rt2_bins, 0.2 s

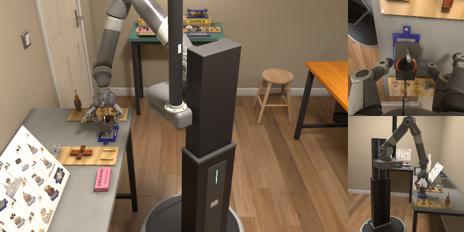R 382 273 905, 1 3 -100, 59 81 3, 67, tips 0 -46 176, 30 117 163, 0 44 178, -30 118 163. Base. Camera -1010 835 1863, 69 -49 -54, -58 -82 -1

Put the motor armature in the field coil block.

0 128 128 140 128 128 128 143 128 128 128 128 129 127 128 128 128 128 131 125 128 128 128
